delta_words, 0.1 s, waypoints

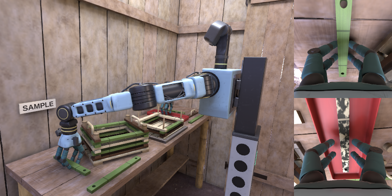R 173 393 1472, 0 100 0, 62 0 79, 39, tips 18 -27 131, 19 28 131, -19 28 131, -19 -27 131. L -303 423 712, 0 100 0, 56 0 83, 20, tips 19 18 130, 19 -18 130, -19 -18 131, -19 18 131. Base. Camera 437, 1 19 98, 100 -4 0

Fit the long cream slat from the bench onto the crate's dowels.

R left 29 up 27 near 22 cw 15 open 1t500500500i500500500m500499500r500500500 L down 1 tipaway 0 close 14t500487496i498523490m498524489r499476489 B500500500
